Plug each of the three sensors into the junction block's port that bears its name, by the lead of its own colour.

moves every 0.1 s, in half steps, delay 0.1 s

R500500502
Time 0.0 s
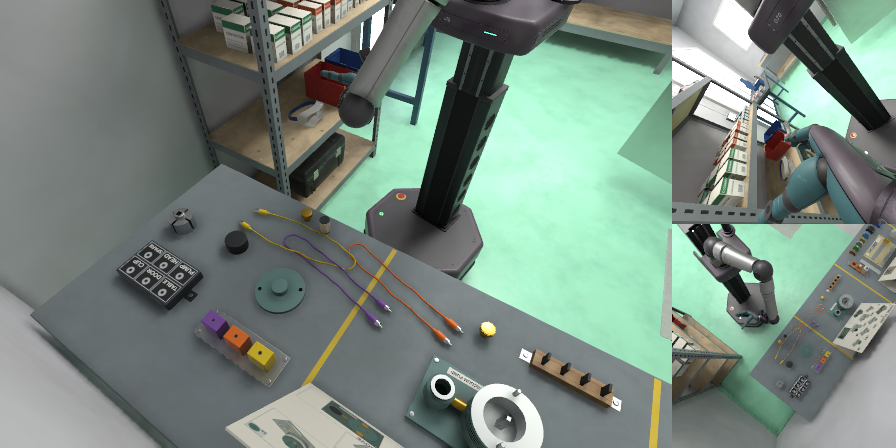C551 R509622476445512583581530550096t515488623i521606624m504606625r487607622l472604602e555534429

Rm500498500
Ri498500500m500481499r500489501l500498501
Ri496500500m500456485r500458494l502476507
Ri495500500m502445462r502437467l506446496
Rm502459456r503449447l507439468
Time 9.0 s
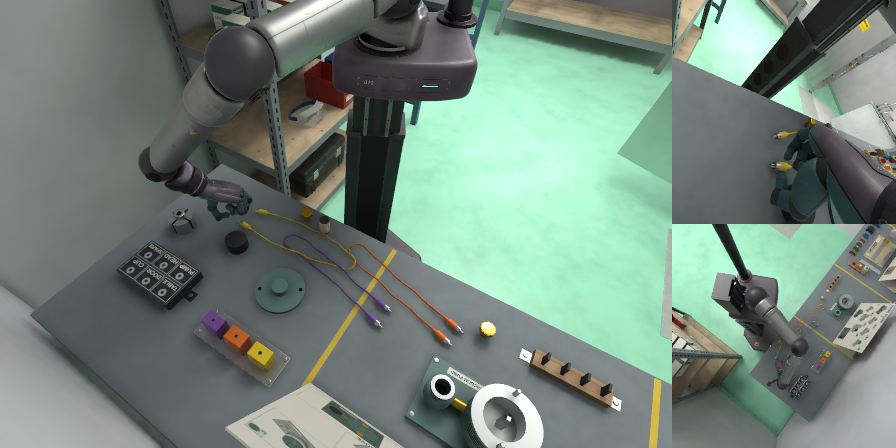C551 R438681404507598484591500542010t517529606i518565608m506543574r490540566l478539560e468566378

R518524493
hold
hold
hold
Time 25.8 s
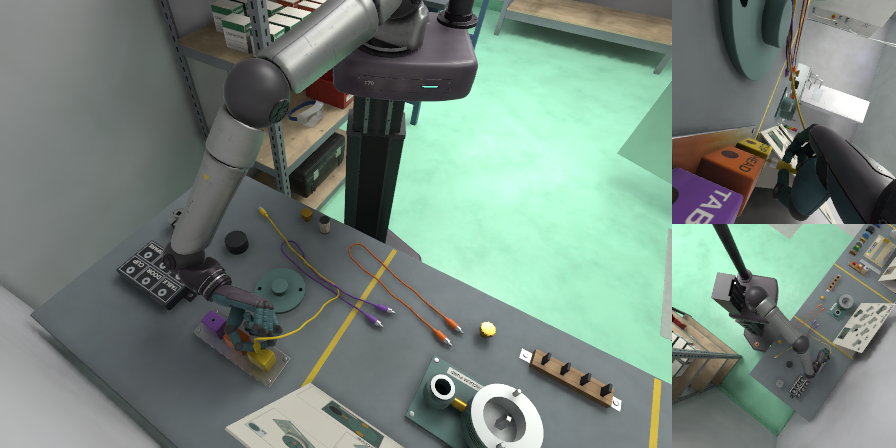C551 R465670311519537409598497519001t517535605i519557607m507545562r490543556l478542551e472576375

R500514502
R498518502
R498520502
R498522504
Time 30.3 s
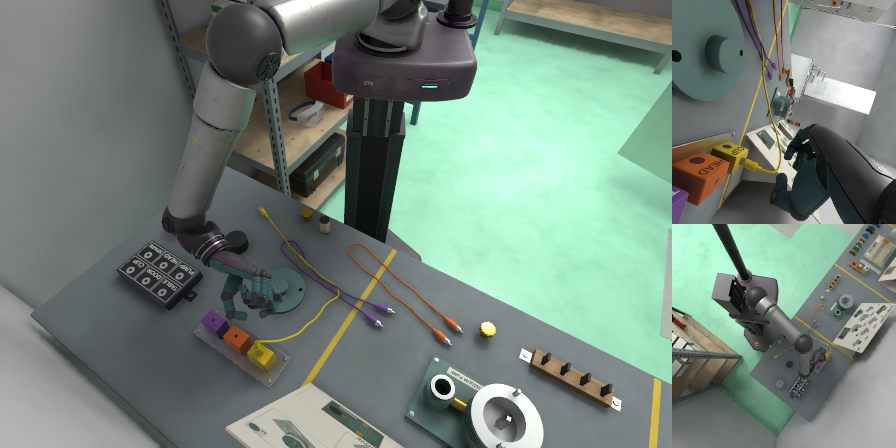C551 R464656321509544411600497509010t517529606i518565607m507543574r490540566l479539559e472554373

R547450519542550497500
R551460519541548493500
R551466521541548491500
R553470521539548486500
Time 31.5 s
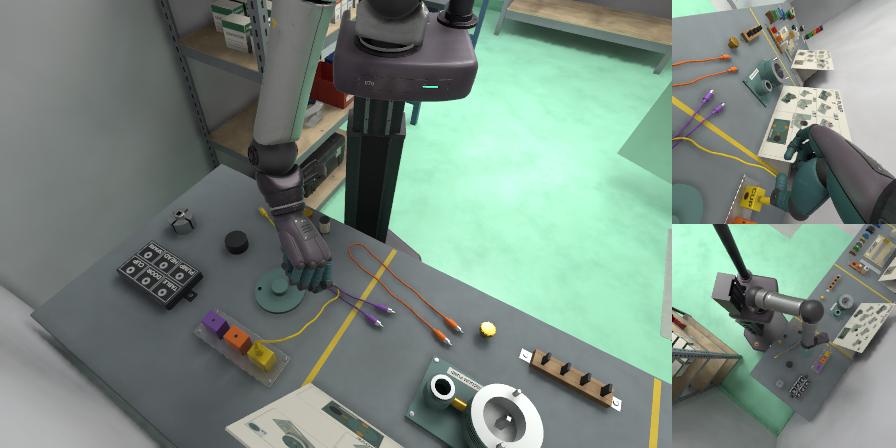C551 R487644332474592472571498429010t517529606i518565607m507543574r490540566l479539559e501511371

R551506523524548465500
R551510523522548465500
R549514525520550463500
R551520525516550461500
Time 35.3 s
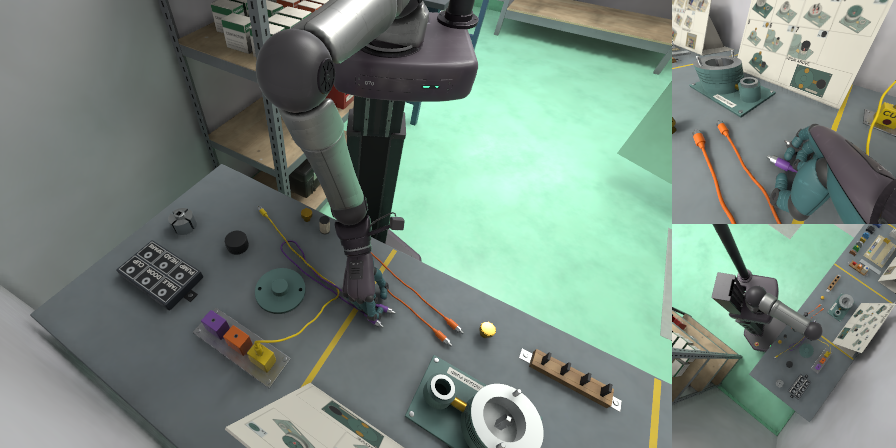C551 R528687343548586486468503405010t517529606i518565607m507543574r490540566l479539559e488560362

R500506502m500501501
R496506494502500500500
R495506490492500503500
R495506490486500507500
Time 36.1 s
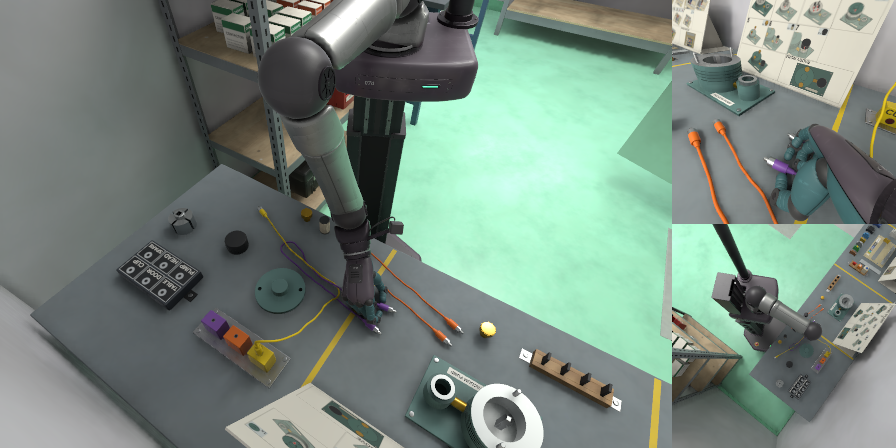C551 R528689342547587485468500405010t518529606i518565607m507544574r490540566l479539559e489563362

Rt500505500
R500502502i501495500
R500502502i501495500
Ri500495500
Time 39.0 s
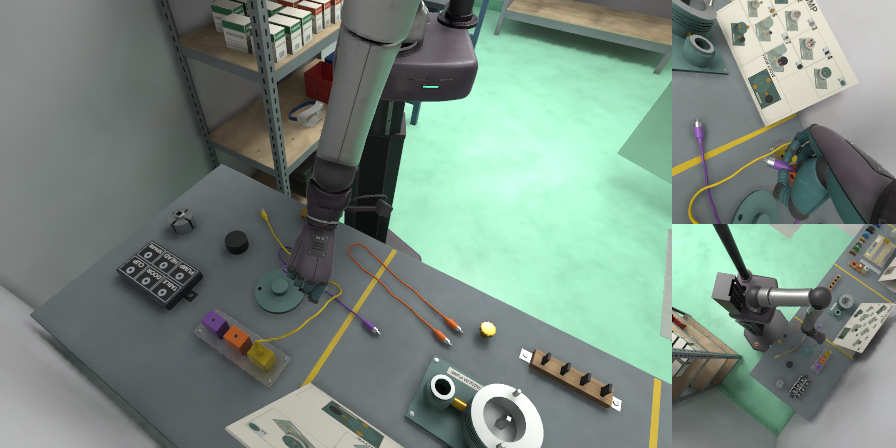C551 R488656337473596502491500400001t517535606i518557608m507545562r490543555l478542550e520519361

R391482477500474558500t504522485i505479484
R385486481496474558500
R379492484494474560500t503520487i504480486
R372504490492476560500t503522486i505479484
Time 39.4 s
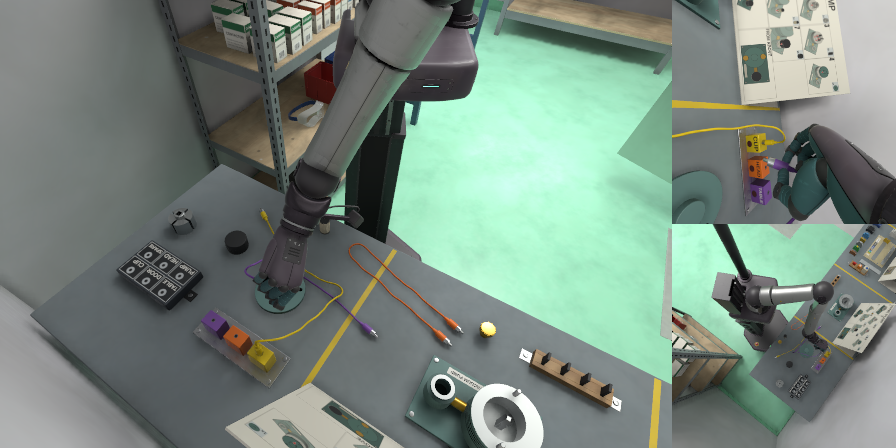C551 R469652333444582497506500400001t518535606i518557608m507545563r490543555l478542550e529527357

R368520494492482560500
R380540499491488554500
R402562500491494546500
R432570504494498532500
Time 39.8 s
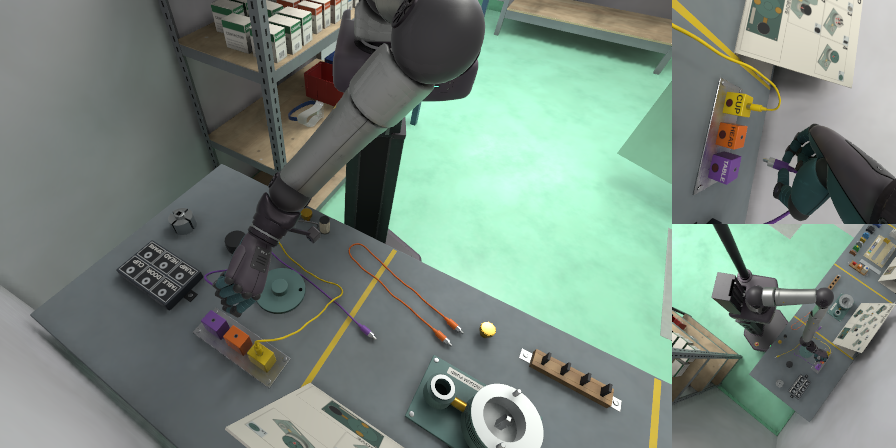C551 R446653330421559486518500402001t517536606i518557608m507545563r490543555l478542550e529548352

R460566504
R478548505498500508500
R492528503t504520487i505480486
Rt503516490i504483489m500500499
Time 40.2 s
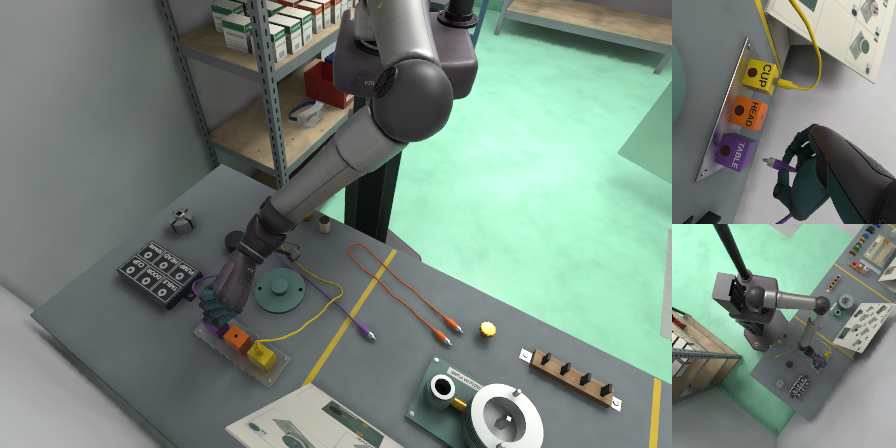C551 R437663330413547483519500402001t517536606i518557608m507545563r490543555l478542550e525566352

Rt502512493i503487492m500500498r499501499l500501499
R500500502t501509495i502489494m500500499
Rl500500501
Rm500500501r500499501
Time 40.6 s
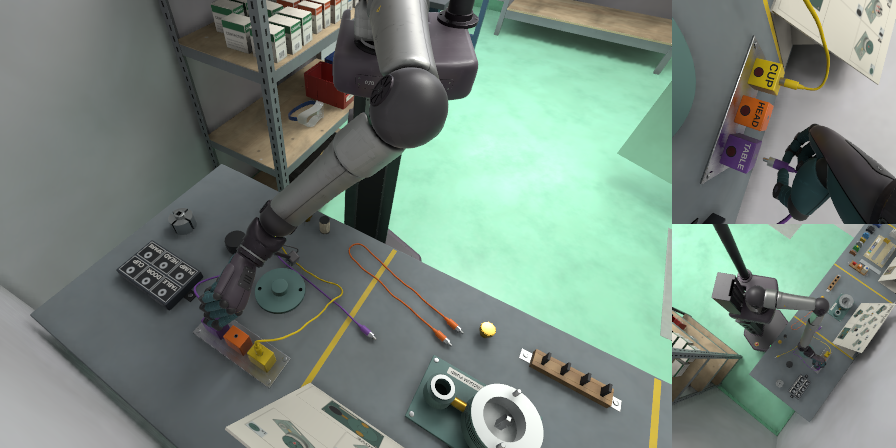C551 R437665330413547483519500402001t518535606i518557608m507545561r490544555l478543550e525568352

hold
R500506502
R500514502
R500518502498500500500
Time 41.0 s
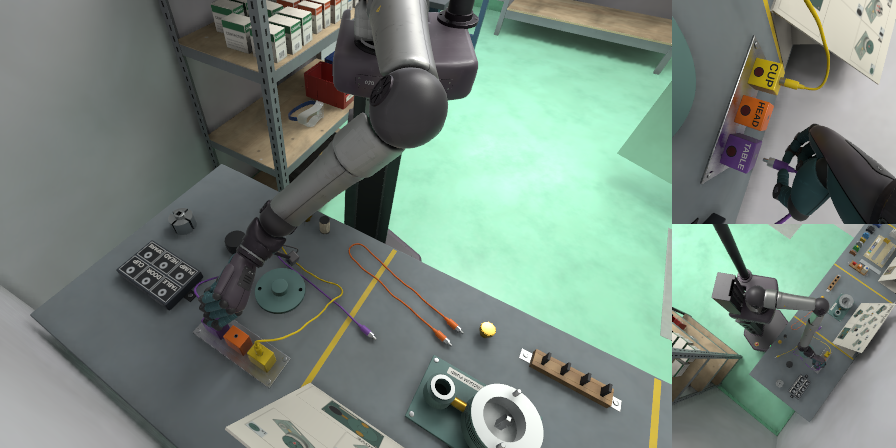C551 R436665330413547483519500402001t518535606i518557608m507545562r490543556l478542551e525568352

R498514502
R498510502
R500510502
R500510504
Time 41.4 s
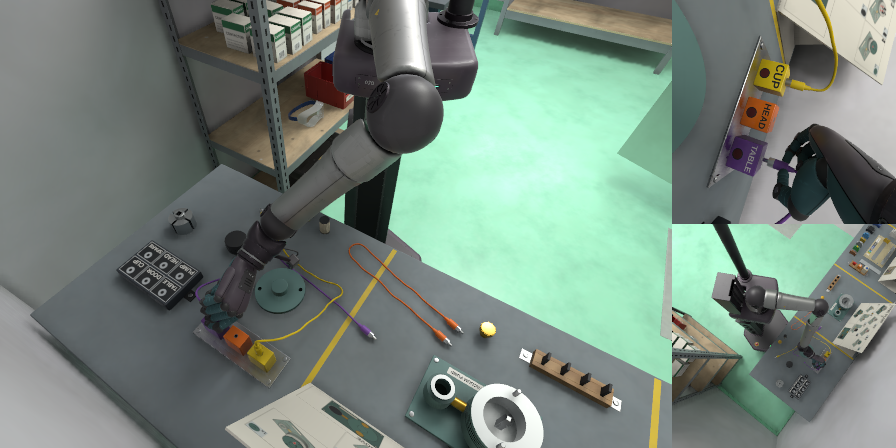C551 R436668330413547483519499402001t518535606i518557608m507545562r490543556l478542551e524570352

R500510504
Rt502512494i502488492m500500501
Rt503515493i503486491
R500506506t503517491i502483488
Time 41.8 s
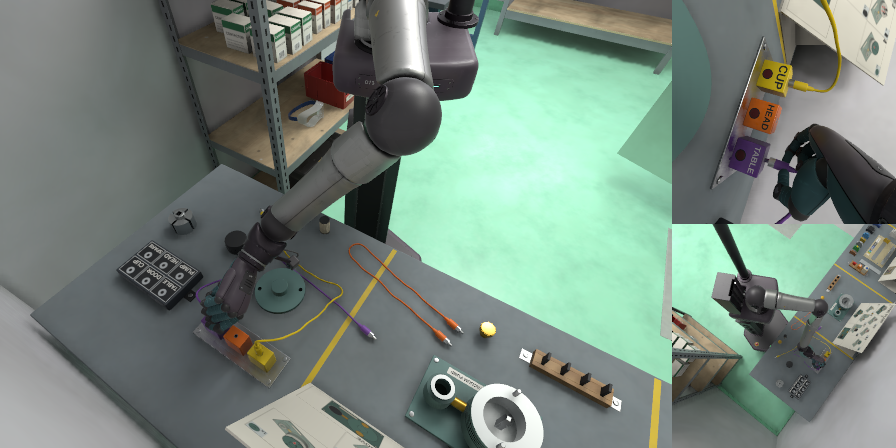C551 R436669330413546482519499402001t517535605i521558608m507545562r490543556l478542551e524571353

Rt504518490i498480485
Rt505520488i503478484
Rt506521487i505478483
hold
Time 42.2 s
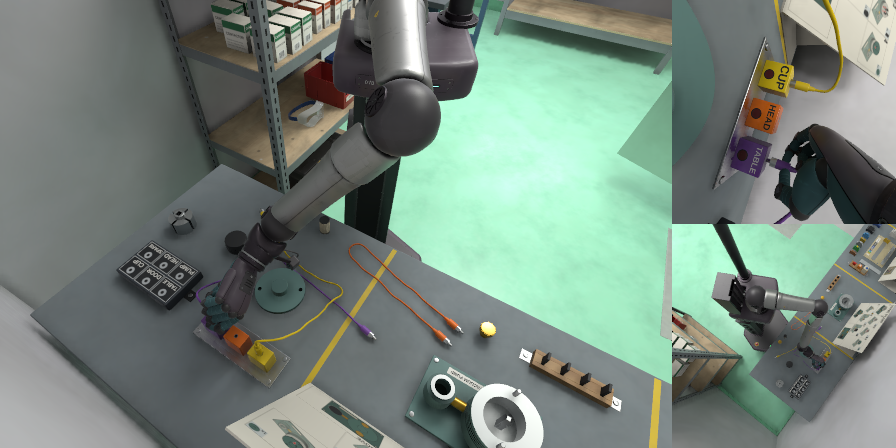C551 R436669330413547482519499402001t516536605i519558608m507545563r490543556l478542551e523572353

hold
hold
R500506504
R500510504
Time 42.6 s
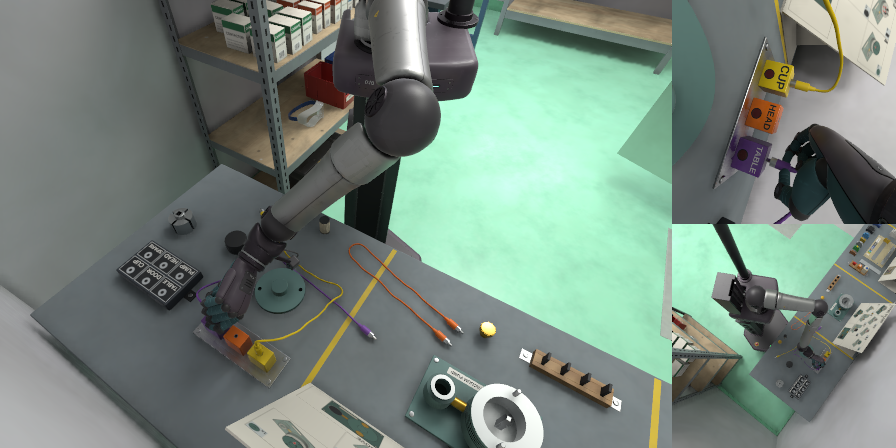C551 R436670330413547482519499402001t516536605i518558608m507545563r490543556l478542551e523572353

R500514506
R500516506
R500518506
R500522506
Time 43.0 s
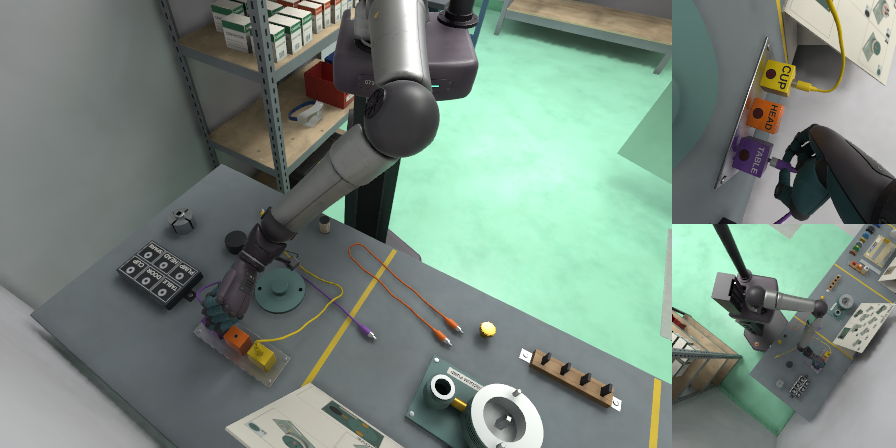C551 R436670330413546482519499402000t516536605i518558608m507545563r490543556l478542551e523573353

R501524508
R501526510t505521487i505478484
R499522510
R499526510
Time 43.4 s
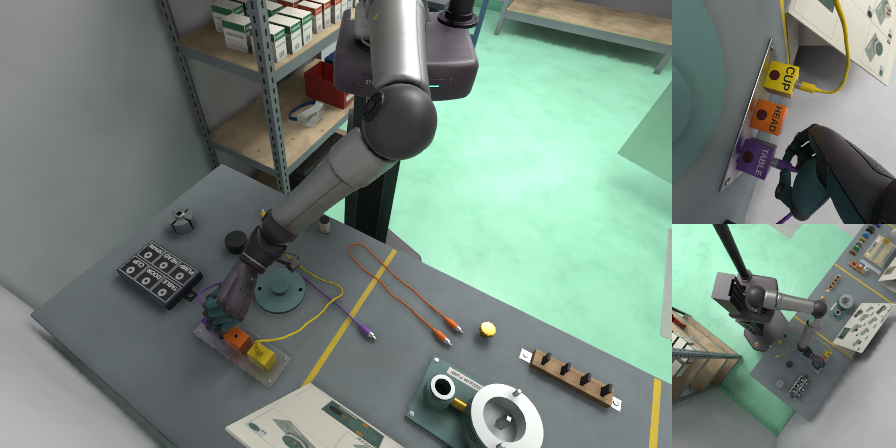C551 R436672330413546482519498402000t515536604i518558608m507545563r490543556l478542551e523574353

R498500502500500500500
R500498502502500500500
hold
hold
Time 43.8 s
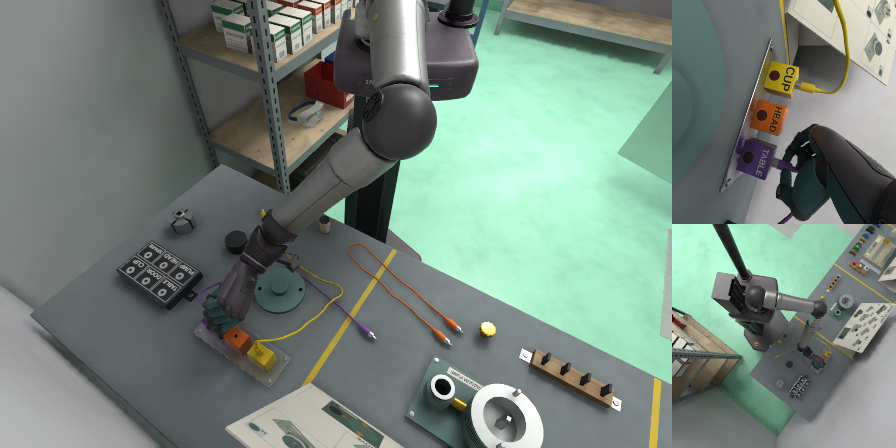C551 R436672330413546482519498402000t515536605i518558608m507545563r490543556l478542551e523574353

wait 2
R500502506502500500500
R500498506
R500496506
hold
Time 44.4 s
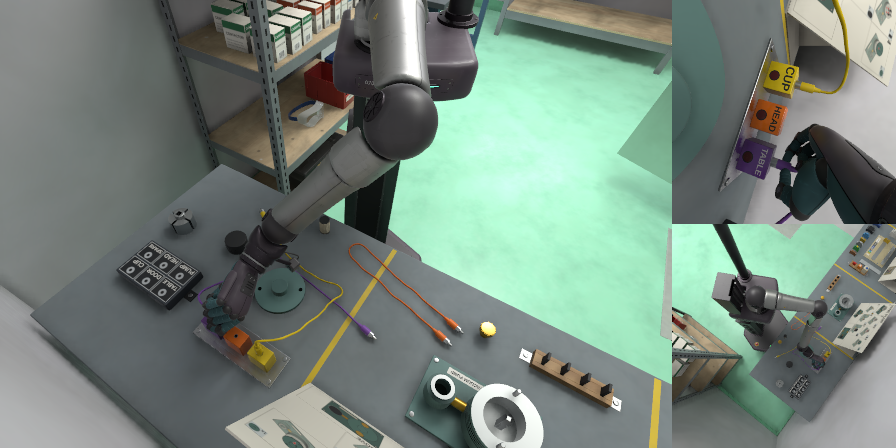C551 R436671330413546482519499402000t515536605i518558608m507545563r490543556l478542551e523573353

R500496506
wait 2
R500498506t502511494i502488493
R500500506t499500500i500499500
R502500506t500498500i500502500
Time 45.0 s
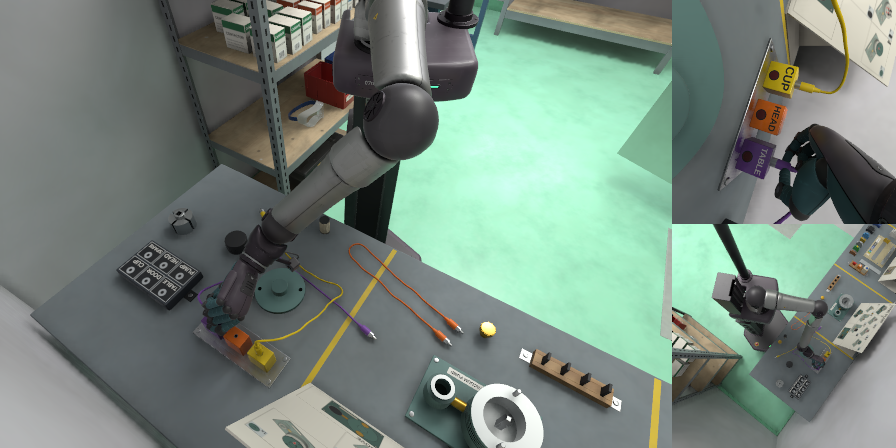C551 R436671330413546482519499402000t516536605i518558608m507545563r490543556l478542551e523573353

R504500504t500495501i500503499
R510500505t501493501i500506499m500499503r500499502l500499501
R514500505t501495501m500499506r501497503l501498505
Rt502498500r500499505l501499503
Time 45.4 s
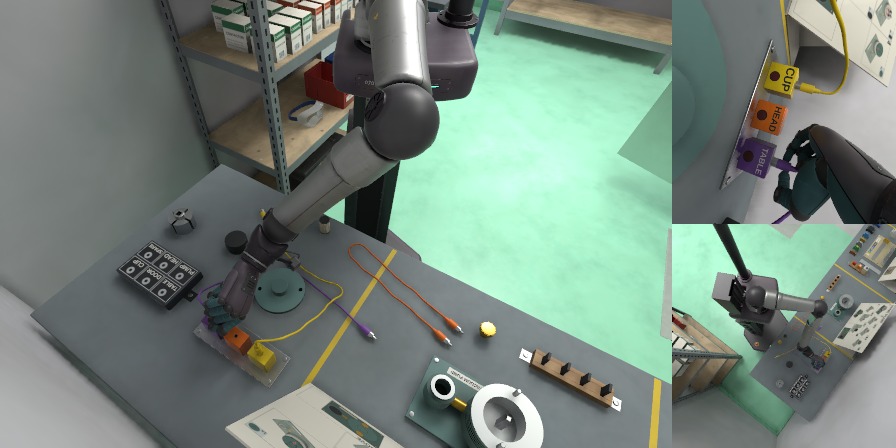C551 R437671331413546483519499402007t515531606i518563608m507545564r490543556l477542551e524573353

Rm500500506r500499503l501499505
Rt501500500i500499500m500499505r500500502l500500503
Rm500499505r500500502
Rr500500502l500500502
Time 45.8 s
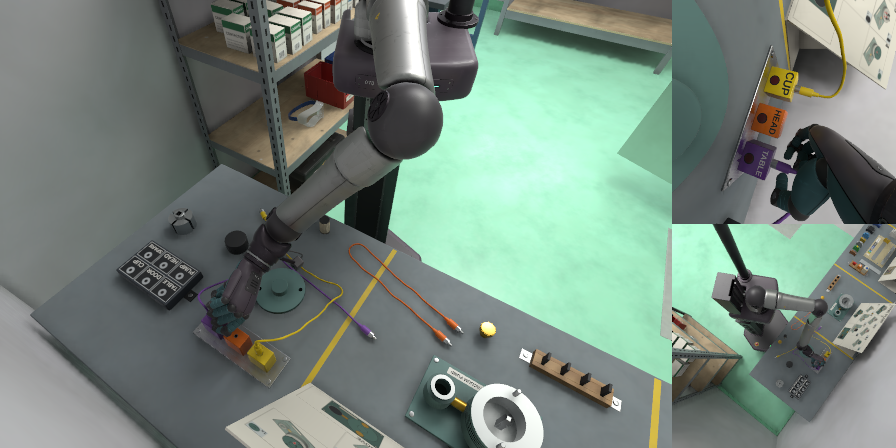C551 R438672331413546483519499402011t517529606i518566608m507544571r490541561l478540556e524573353

Rr500500502
R508498502r500500502
R518496503r500500502
R530488504r500500502
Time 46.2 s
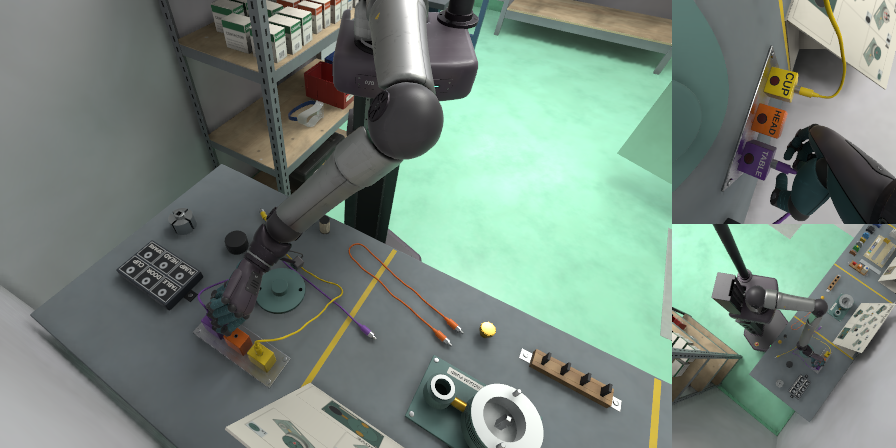C551 R439671331413546483519499402010t517529606i518565608m507543574r490541564l478540558e525573353

R536472506r500500502l501499501
R536454506
R528438508
R526436506501504490500
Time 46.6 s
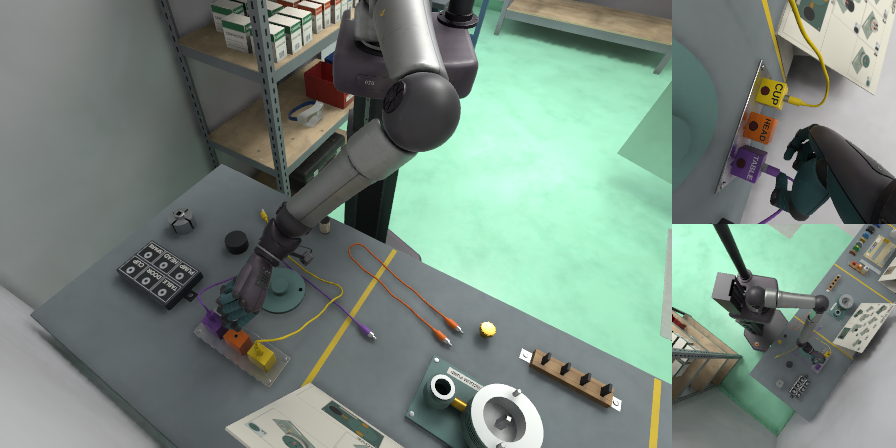C551 R445667332413546482519499402010t517529606i518565608m507543574r490541566l479539559e529569352

R526442504504514472500
R536456502505524456500
R548466505505528446500
R560476506504530442500
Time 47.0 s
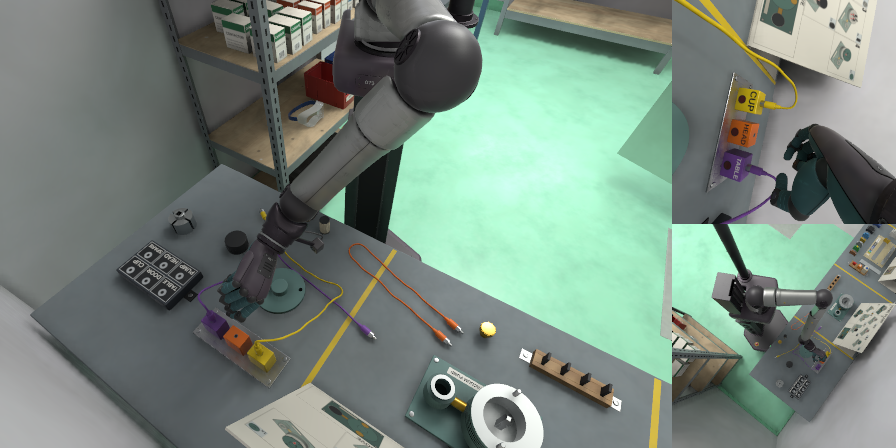C551 R450658332420560490511499401010t517529606i518565608m507543574r490541566l479539559e531554351

R568480506502530442500
R574486509500530442500
R576492509498530442500
R580496509494528441500
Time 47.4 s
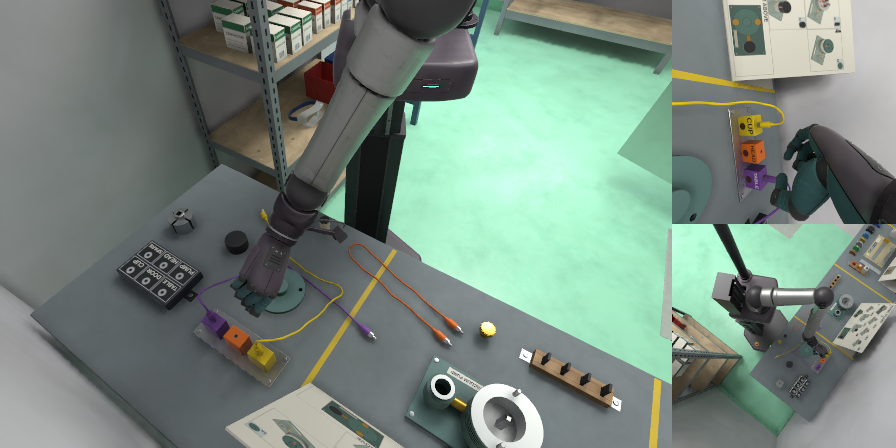C551 R462656334444583503493499400010t517529606i518565608m507543574r490541566l479539559e525533355

R580500509492528441500
R581502511490530443500
R583506511488530443500
R586512509483530445500
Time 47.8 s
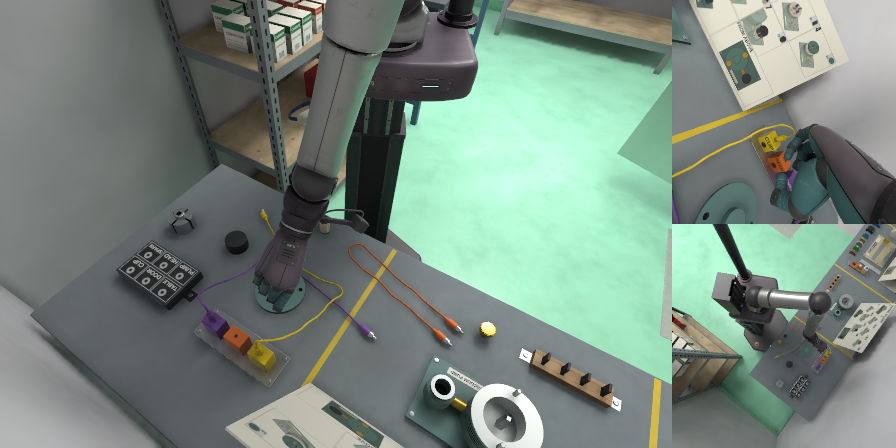C551 R477657336474596506476499403010t517529606i518565608m507543574r490541566l479539559e514522361

R585518511481530445500
R585524511479528447500
R587530511477528446500
R590538510473528446500
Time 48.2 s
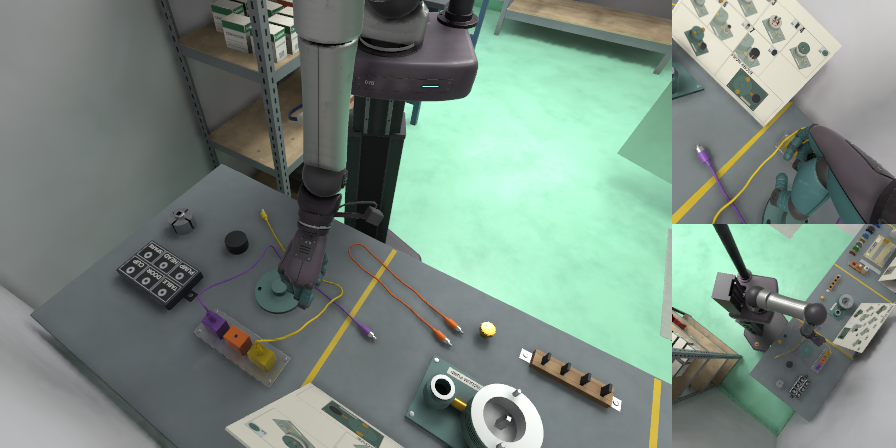C551 R492661337505600497460500408010t517529606i518565608m507543574r490541566l479539559e500521365

R590548508471530448500
R584562505471528452500
R576578503473526458500
R562582500478520469500
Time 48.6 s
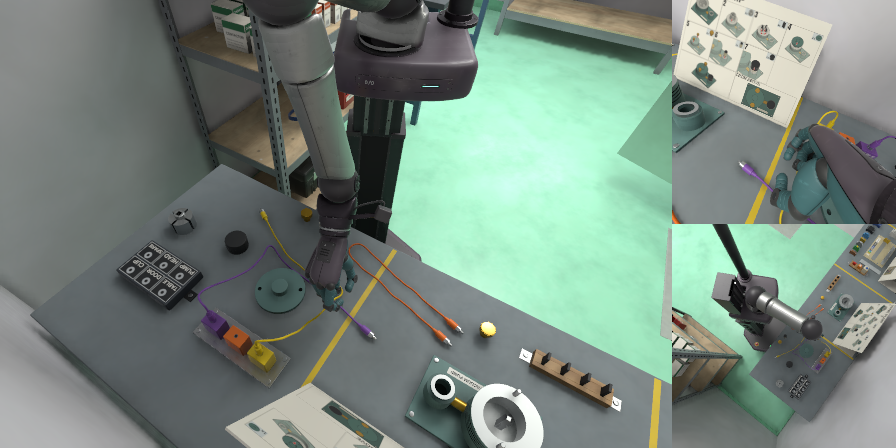C551 R508669337532593479445500416010t517529606i518565608m507543574r490541566l479539559e486535367

R542578497487512481500
R524558496
hold
R504512500
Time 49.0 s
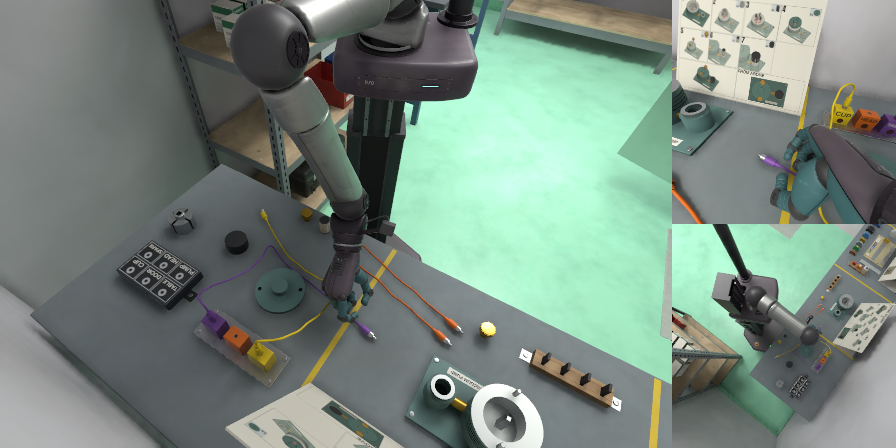C551 R515681336540587470439500420010t517529606i518565608m507543574r490541566l479539559e481555366

hold
hold
R503502490
R505506478
R510514469
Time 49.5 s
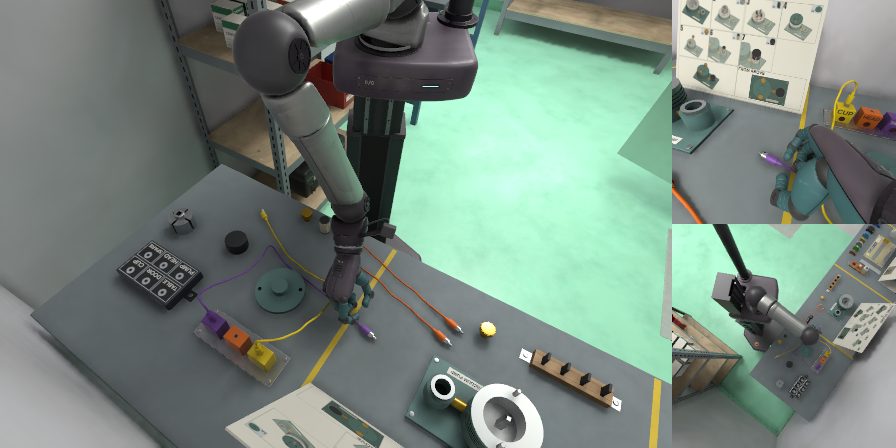C551 R516682336540587470439500420010t517529606i518565608m507543574r490541566l479539559e481556366

R510522467
R508528472
R505530482
R504528492
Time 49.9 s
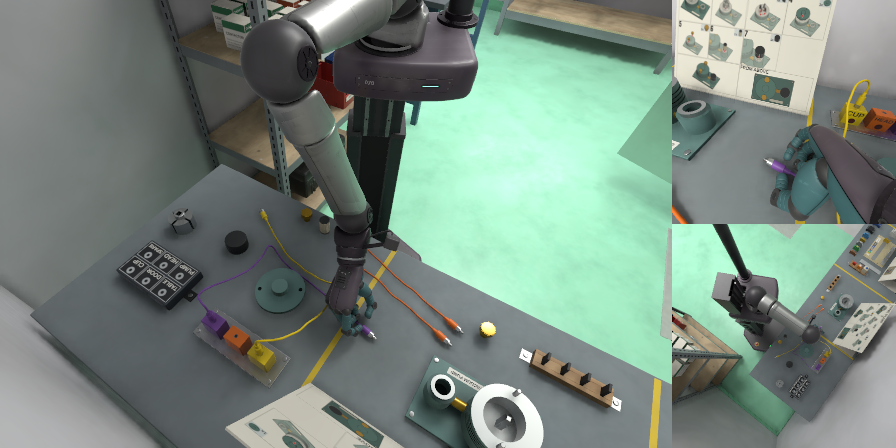C551 R517685330540587470440500420010t517529606i518565608m507543574r490541566l479539559e484559364

R502522498
R500514500
R500510502
hold
